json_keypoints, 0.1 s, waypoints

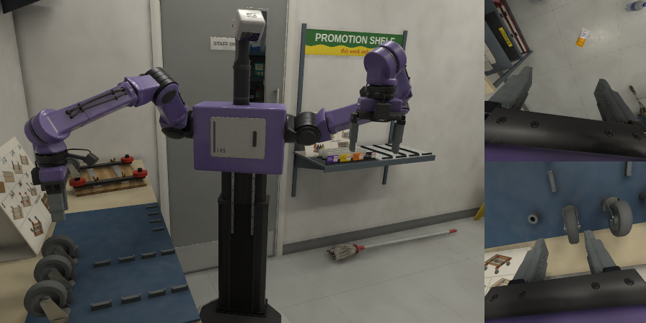R 594 -380 193, -1 0 -100, 88 48 -1, 56. L 437 392 357, 0 0 -100, 0 100 0, 94. Base. Camera 1305 166 550, -95 -12 -27, -13 99 2
{"right": {"points": [594.4, -380.1, 312.6, 560.4, -398.4, 192.8, 627.1, -362.1, 192.4]}, "left": {"points": [436.5, 392.4, 476.9, 436.6, 449.4, 356.9, 436.6, 335.4, 356.9]}, "base": [0.0, 0.0, 0.000]}

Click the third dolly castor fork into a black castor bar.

{"right": {"points": [602.0, -373.0, 295.6, 568.7, -391.6, 175.7, 635.5, -355.6, 175.5]}, "left": {"points": [436.8, 392.5, 477.1, 436.9, 449.6, 357.1, 436.8, 335.6, 357.0]}}
